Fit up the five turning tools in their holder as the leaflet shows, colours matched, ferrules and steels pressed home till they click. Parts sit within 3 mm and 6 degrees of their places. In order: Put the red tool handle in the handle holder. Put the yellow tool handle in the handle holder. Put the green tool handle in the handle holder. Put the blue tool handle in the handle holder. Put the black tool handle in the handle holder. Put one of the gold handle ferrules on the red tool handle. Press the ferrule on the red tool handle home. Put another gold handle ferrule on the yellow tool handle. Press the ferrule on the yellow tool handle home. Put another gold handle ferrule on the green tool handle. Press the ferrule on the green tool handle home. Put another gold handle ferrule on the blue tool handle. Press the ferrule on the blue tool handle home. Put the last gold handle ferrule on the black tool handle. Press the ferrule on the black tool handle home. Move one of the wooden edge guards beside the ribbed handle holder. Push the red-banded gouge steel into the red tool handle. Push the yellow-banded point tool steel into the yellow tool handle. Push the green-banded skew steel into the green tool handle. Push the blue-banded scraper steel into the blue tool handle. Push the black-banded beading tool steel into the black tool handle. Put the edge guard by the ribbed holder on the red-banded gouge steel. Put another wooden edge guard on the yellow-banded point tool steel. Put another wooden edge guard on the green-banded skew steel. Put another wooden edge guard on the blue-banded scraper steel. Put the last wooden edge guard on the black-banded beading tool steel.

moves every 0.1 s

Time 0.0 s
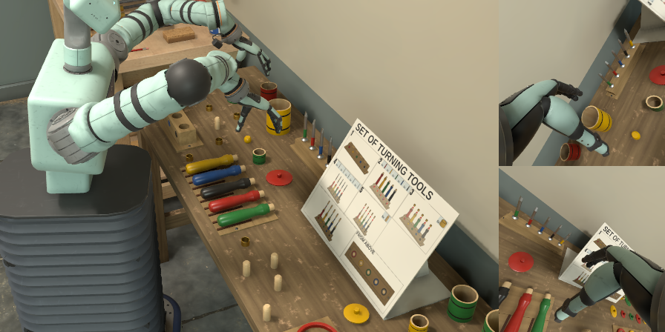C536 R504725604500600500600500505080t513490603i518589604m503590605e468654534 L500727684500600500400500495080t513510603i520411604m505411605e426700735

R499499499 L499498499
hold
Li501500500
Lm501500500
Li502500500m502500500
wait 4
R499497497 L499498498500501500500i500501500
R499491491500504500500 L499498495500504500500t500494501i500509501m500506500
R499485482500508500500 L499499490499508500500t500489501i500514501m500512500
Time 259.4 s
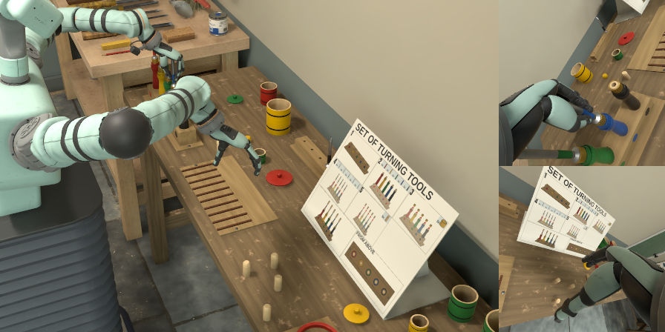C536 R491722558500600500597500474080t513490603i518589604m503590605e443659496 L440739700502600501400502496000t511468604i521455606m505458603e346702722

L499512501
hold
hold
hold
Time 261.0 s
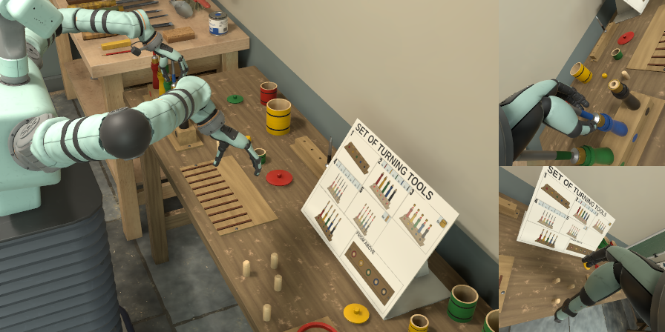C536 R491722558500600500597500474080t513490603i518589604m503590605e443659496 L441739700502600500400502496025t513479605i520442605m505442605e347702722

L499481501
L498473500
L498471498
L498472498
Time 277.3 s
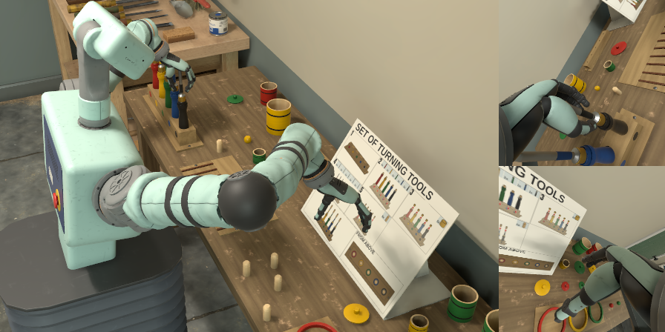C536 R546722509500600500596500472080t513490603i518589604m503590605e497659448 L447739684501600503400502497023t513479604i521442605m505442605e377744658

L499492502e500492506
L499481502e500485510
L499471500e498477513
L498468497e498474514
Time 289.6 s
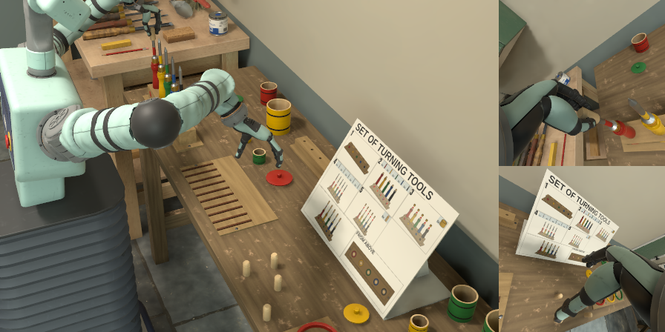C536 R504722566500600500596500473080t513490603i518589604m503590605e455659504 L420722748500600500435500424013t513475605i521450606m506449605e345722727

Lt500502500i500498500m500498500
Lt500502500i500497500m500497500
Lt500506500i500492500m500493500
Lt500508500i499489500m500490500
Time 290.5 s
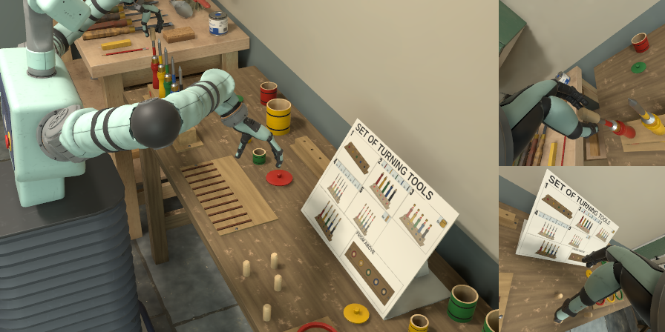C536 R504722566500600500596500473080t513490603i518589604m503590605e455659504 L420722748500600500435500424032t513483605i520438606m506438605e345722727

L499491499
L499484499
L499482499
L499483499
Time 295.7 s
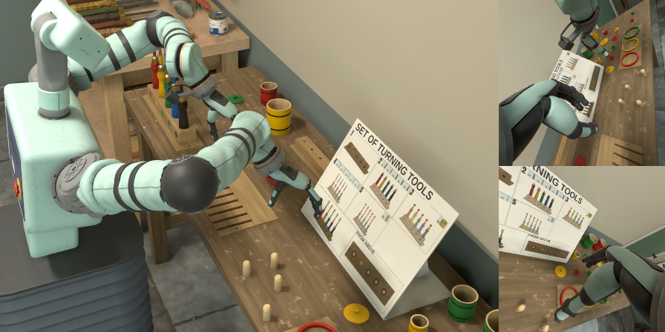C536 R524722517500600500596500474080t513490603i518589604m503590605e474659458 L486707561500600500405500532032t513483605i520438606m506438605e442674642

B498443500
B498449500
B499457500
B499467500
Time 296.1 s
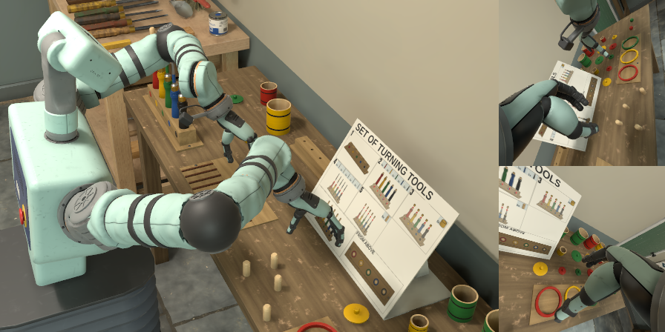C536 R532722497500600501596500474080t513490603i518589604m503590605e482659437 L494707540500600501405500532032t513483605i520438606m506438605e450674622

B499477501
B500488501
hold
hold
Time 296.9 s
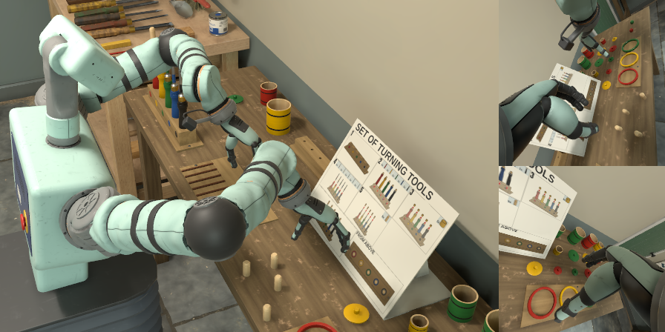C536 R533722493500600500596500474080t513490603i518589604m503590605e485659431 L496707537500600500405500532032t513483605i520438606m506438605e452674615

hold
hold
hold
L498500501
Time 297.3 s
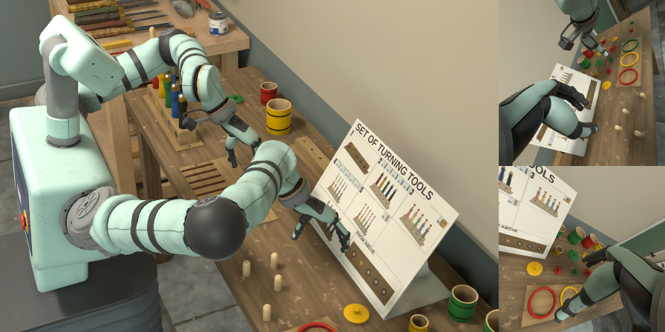C536 R533722494500600500596500474080t513490603i518589604m503590605e485659432 L496707538500600500405500532032t513483605i520438606m506438605e452674616

L499509499
L499521499
L499533500
L500540501
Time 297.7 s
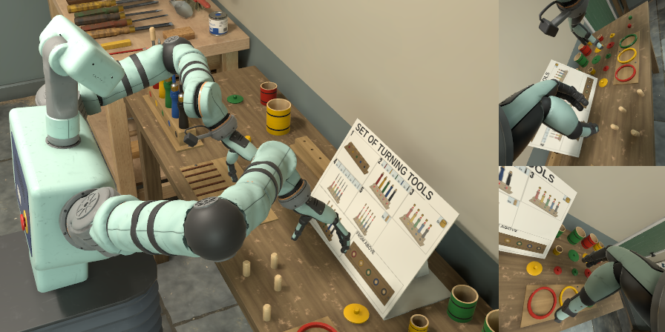C536 R533722494500600500596500474080t513490603i518589604m503590605e485659431 L496718537500600500405500532032t513483605i520438606m506438605e454679616

L500545501
L499547500
L499547500e502538501
L499546500e501539500
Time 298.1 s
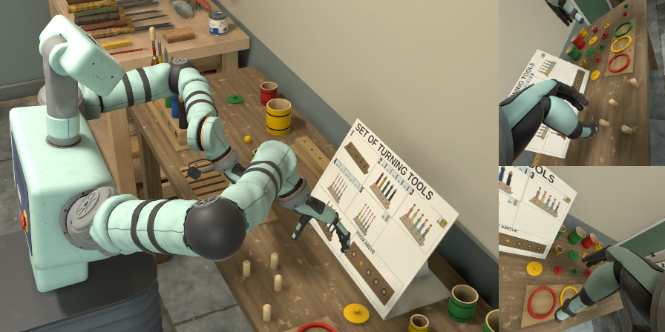C536 R533722494500600500596500474080t513490603i518589604m503590605e485659431 L497737537500600500405499532032t513483605i520438606m506438605e455694617

L499546500
L499547500
L499545500
L499542500
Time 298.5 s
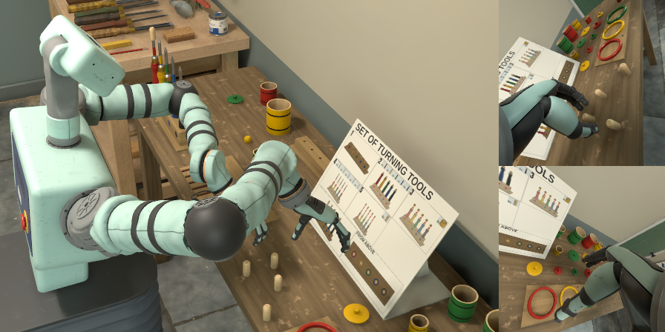C536 R533722494500600500596500474080t513490603i518589604m503590605e485659431 L497761537499600500405499532032t513483605i520438606m506438605e454710616

L499532501
L498521501
L498510500
L499502500
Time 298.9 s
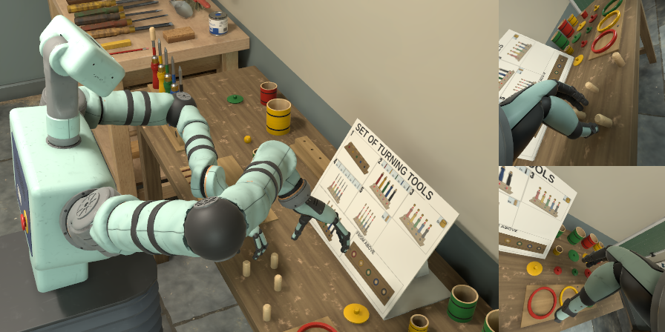C536 R533722494500600500596500474080t513490603i518589604m503590605e485659431 L497769537500600500405500532032t513483605i520438606m506438605e453718615

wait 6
L499498500
hold
hold
L498506501
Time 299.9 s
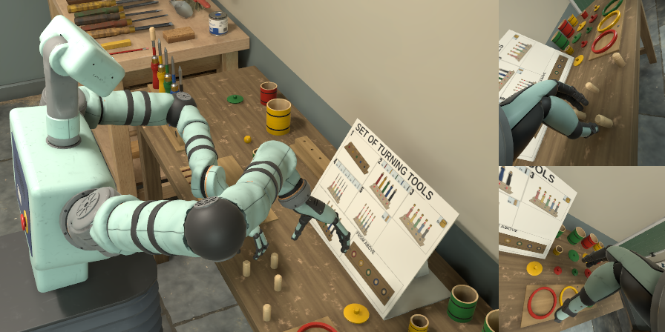C536 R533722494500600500596500474080t513490603i518589604m503590605e485659431 L497770537500600500405500532032t513483605i520438606m506438605e453718615

L498514501
L499518500
L499519500
L498516500499500499500
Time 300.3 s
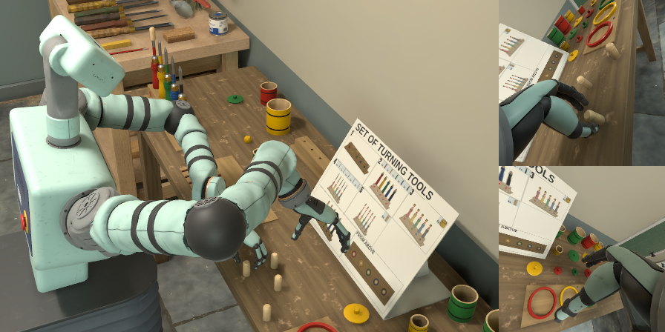C536 R533722494500600500596500474080t513490603i518589604m503590605e485659431 L497778537500600500405500532032t513483605i520438606m506438605e451723614

L498511500
L498505501
hold
L499499500
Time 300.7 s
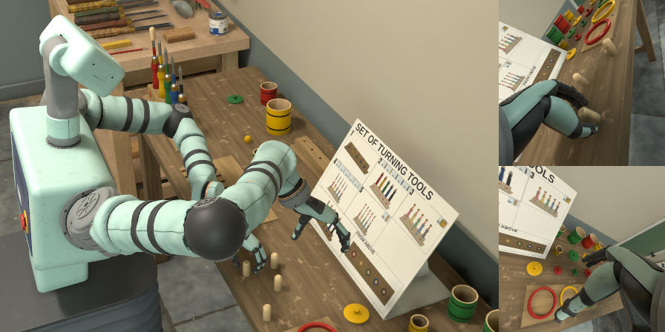C536 R533722494500600500596500474080t513490603i518589604m503590605e485659431 L497781537500600499405501532032t513483605i520438606m506438605e450726614

Lt500495500i500504500m500503500
Lt500493500i500506500m500505500
Lt500493500i500506500m500505500
Lt500494500i500506500m500505500
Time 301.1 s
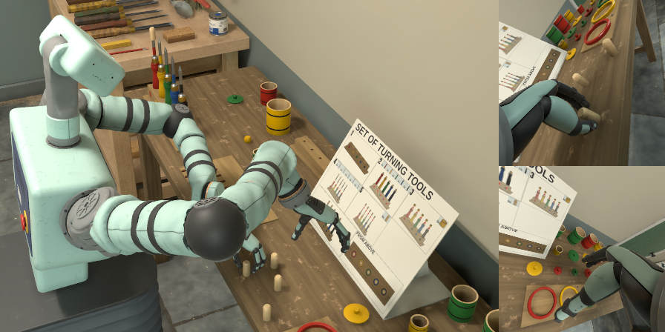C536 R533722494500600500596500474080t513490603i518589604m503590605e485659431 L497781537500600499405501532021t513477605i520444606m506443605e450726614

Lt500495500i500506500m500505500
Lt500495500i500506500m500505500
Lt500495500i500506500m500506500
Lt500500499i500502500m500506500
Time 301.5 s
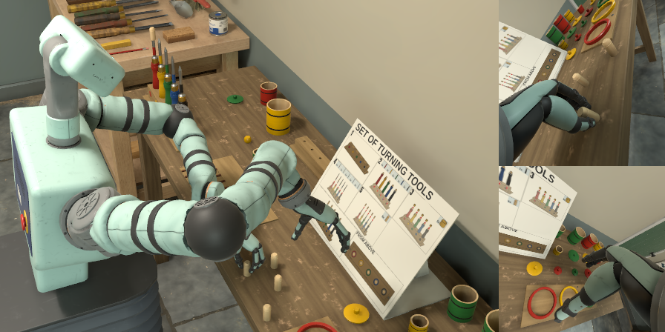C536 R533722494500600500596500474080t513490603i518589604m503590605e485659431 L497781537500600499405501532013t513474605i520449606m506448606e450726614

Lt500497499i500503499m500501499
Lt500492498i499504499m500502499
Lt501487497i499506498m499502498
Lt501489497i499505498
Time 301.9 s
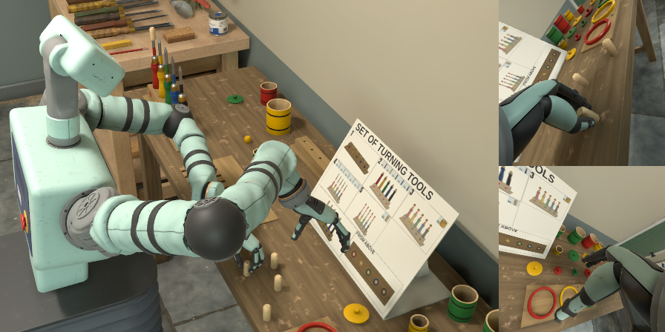C536 R533722494500600500596500474080t513490603i518589604m503590605e485659431 L497781537500600499405501532011t512473605i520449606m505448605e450726614

Lm499504498
Lm500504498
Li499506498
hold
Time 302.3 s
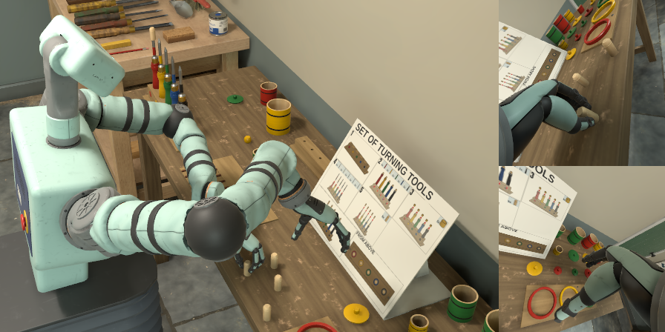C536 R533722494500600500596500474080t513490603i518589604m503590605e485659431 L497781537500600499405501532011t512472604i520450605m505449605e450726614

hold
L498486502500499500500t502490497
L497473506500497500500
L494465515500494500500
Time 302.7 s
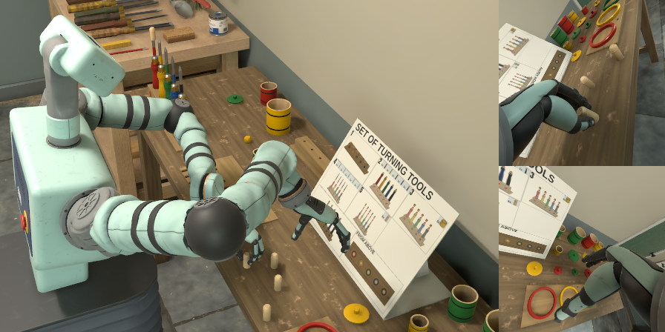C536 R533722494500600500596500474080t513490603i518589604m503590605e485659431 L496773538500600499404501528010t513472604i521450605m505448605e451723616

L490461526501492500500t502489497i498507498m500505498e497472522
L486462534500491500500
L485465539500491501500
L484468542500492501500
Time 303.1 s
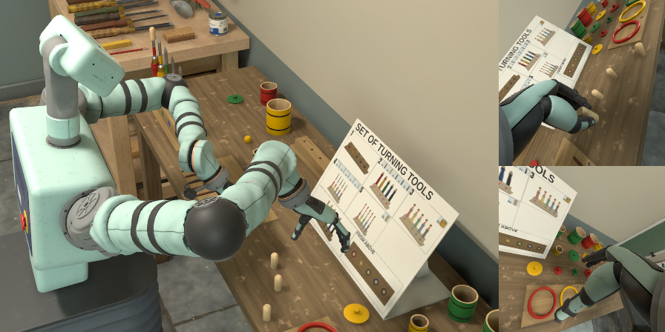C536 R533722494500600500596500474080t513490603i518589604m503590605e485659431 L491758554501600499401501516010t513472605i520450606m505449605e447711628

L483471543501492500500
L483473544501492501500
L483473544500492501500
L483475545500492501500
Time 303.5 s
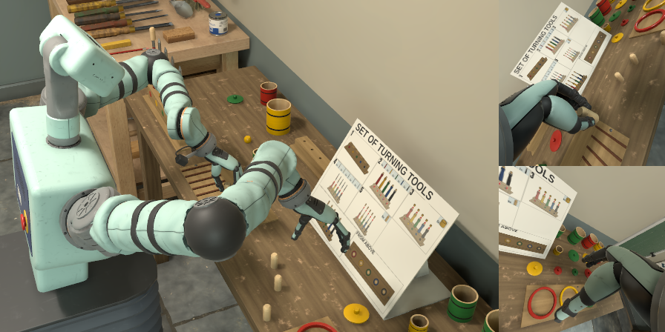C536 R533722494500600500596500474080t513490603i518589604m503590605e485659431 L484746573501600499400501504010t513472605i520450606m505449605e434700642

L483476546501493501500
L482476546501493500500
L482477546500492500500
L482478547500492501500
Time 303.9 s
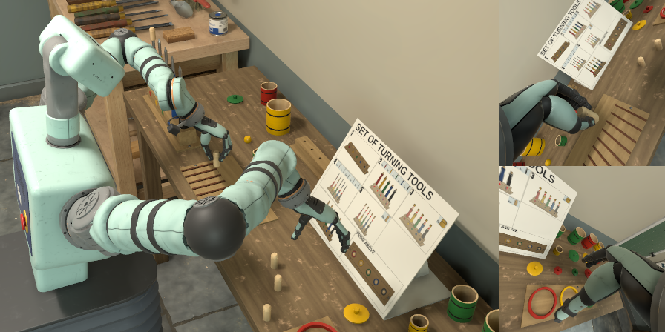C536 R533722494500600500596500474080t513490603i518589604m503590605e485659431 L477736593501600499400501493010t513472605i520450606m505449605e414691653

L482479547501493501500
L482479547501493501500
L482479547500493501500
L482480547500493500500
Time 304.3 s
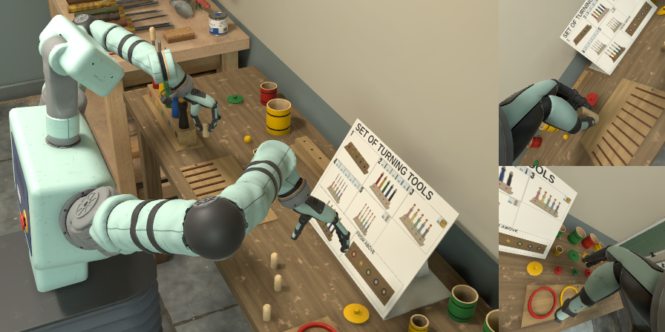C536 R533722494500600500596500474080t513490603i518589604m503590605e485659431 L470729612500600499401500484010t513472605i520450606m505449605e390682657

L482481547501493500500
L482482547501492500500
L483482546500492500500
L483482547500493501500
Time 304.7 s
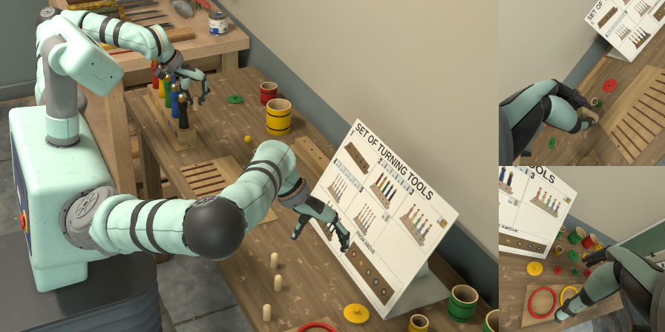C536 R533722494500600500596500474080t513490603i518589604m503590605e485659431 L462720635501600499404500472010t513472605i520450606m505449605e370675653

L482483547501493501500
L482484547501493500500
L481484547500493500500
L481485547500492500500
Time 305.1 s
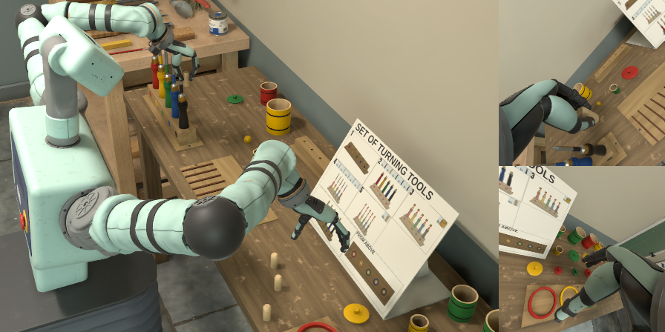C536 R533722494500600500596500474080t513490603i518589604m503590605e485659431 L455714654500600499407500463010t513472605i520450606m505449605e359671647

L482485547501492500500
L482486547501493500500
L482486548501493501500
L482487548501492501500
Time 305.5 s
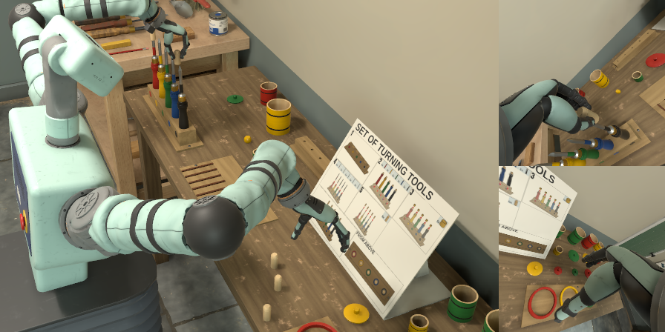C536 R533722494500600500596500474080t513490603i518589604m503590605e485659432 L446708679500600499413500451010t513472605i520450606m505449605e356669645

L482488547501492500500
L481489548501492500500
L481490548501491500500
L482492548501491500500
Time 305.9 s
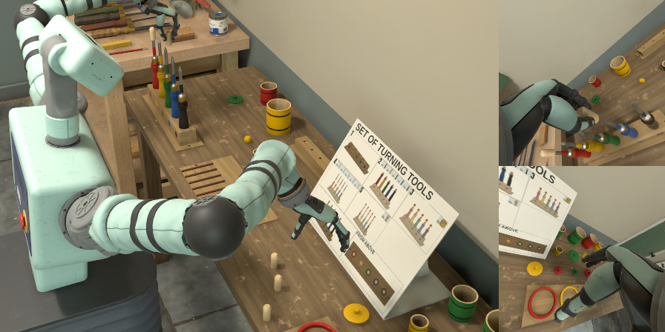C536 R533722494500600500596500474080t513490603i518589604m503590605e485659432 L439704698500600499418500442010t513472605i520450606m505449605e358670647

L482493548501492500500
L482496548501491501500
L482499548501490501500
L483505546501489500500
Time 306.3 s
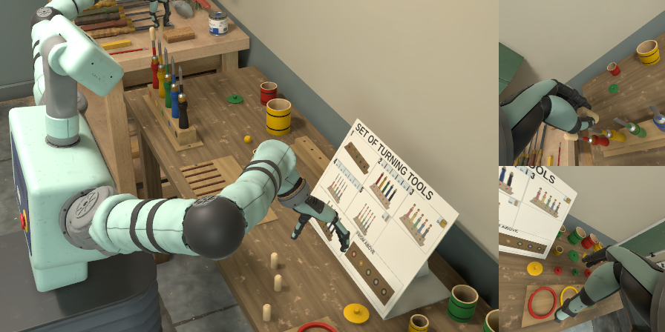C536 R533722494500600500596500474080t513490603i518589604m503590605e485659431 L430703722500600499428499430010t513472605i520450606m505449605e367675652

L485511541502489500500e526509511
L490516528502491501500
L495516514502493501500
L498510504
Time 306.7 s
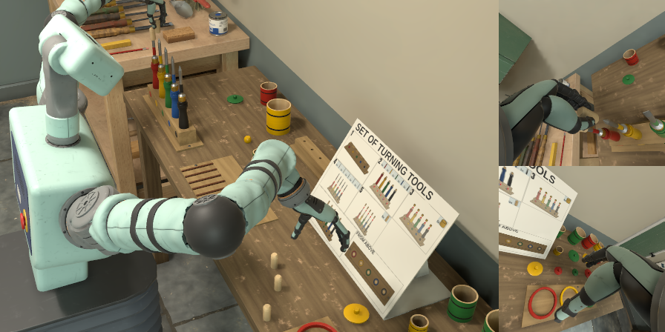C536 R533722494500600500596500474080t513490603i518589604m503590605e485659431 L426710734500600500437500422010t513472605i520450606m505449605e374678654

hold
hold
hold
hold
hold
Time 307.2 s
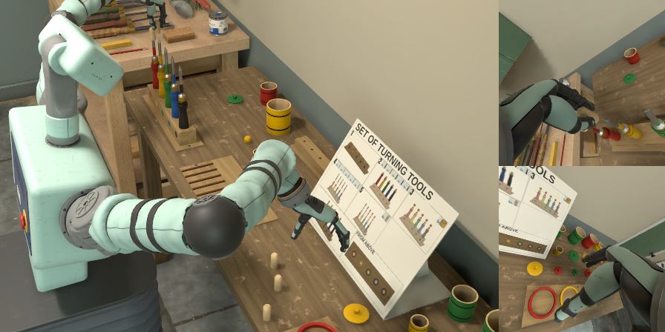C536 R533722494500600500596500474080t513490603i518589604m503590605e485659432 L426710734500600500437500422010t513472605i520450606m505449605e374678654

L501498497
L501498496
hold
hold
hold
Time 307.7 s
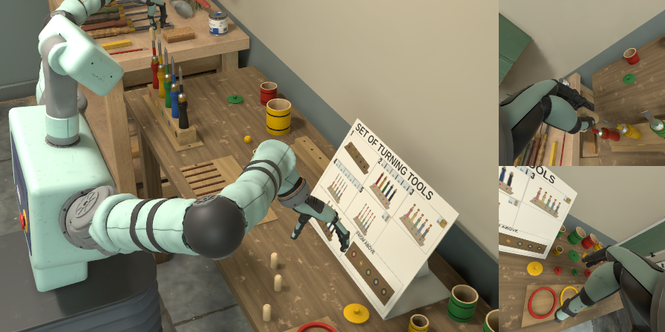C536 R533722494500600500596500474080t513490603i518589604m503590605e485659432 L427710733500600500437500422010t513472605i520450606m505449605e373678654

L500500498
L501502497
L500502496
L500502496
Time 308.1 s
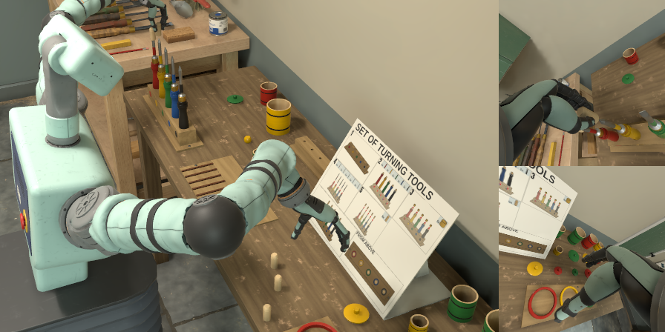C536 R533722494500600500596500474080t513490603i518589604m503590605e485659432 L427712732500600500437500422010t513472605i520450606m505449605e372678654

L500502496
L500502497
L500502498
L499502498
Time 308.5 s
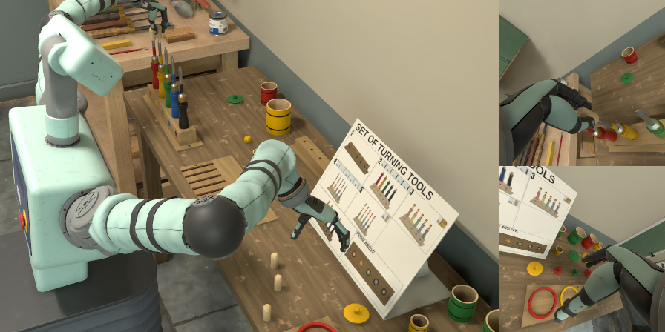C536 R533722494500600500596500474080t513490603i518589604m503590605e485659432 L427714732500600500437500422010t513472605i520450606m505449605e372678654

L499502499
L499502499
L500502498
L499503498
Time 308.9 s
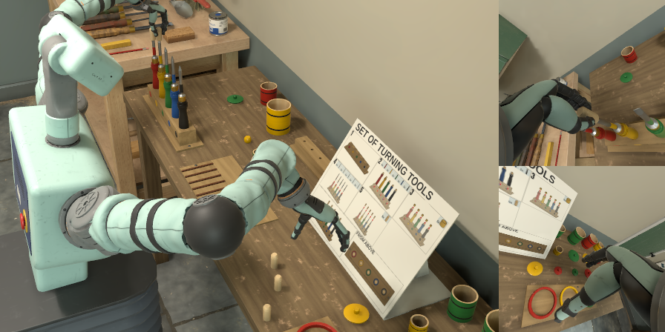C536 R533722494500600500596500474080t513490603i518589604m503590605e485659432 L427716732500600500437500422010t513472605i520450606m505449605e371678654

hold
hold
hold
hold
L500503499
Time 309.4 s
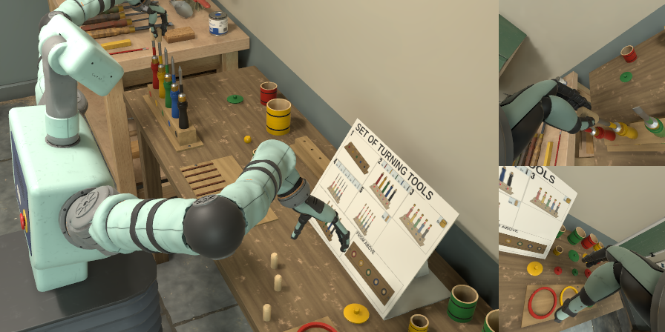C536 R533722494500600500596500474080t513490603i518589604m503590605e485659432 L427717732500600500437500422010t513472605i520450606m505449605e371679654

L500507499
L499509498
L499509498
L499506499
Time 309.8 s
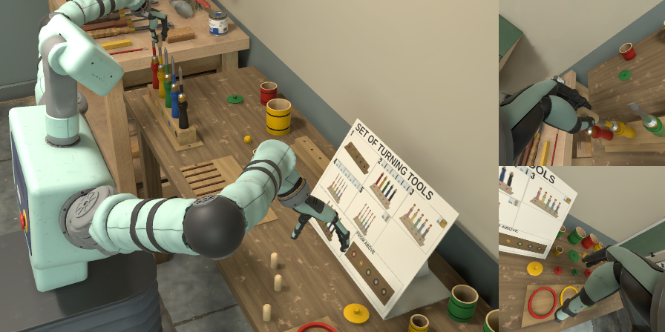C536 R533722494500600500596500474080t513490603i518589604m503590605e485659432 L427721732500600500437500422010t513472605i520450606m505449605e370679654

L500504499t501491497i499506498m500503499
L500501498t500497499i500502499m500501499
Lt500501500i500499500m500499500
Lt500501500i500498500
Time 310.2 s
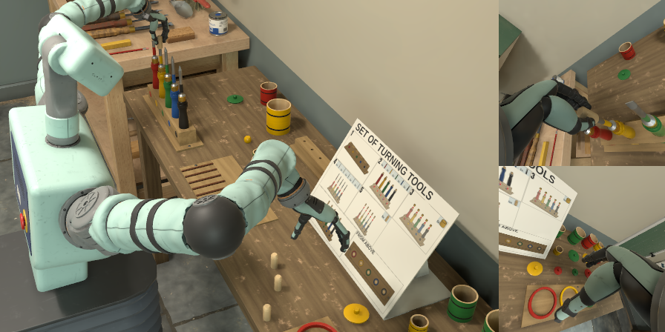C536 R533722494500600500596500474080t513490603i518589604m503590605e485659432 L427722732500600500437500422013t512474605i520449606m505448605e370679654

Lt500502500i500498500m500498500
Lt500502500i500497500m500497500
Lt500506500i500494500m500494500
Lt500508500i500491500m500491500
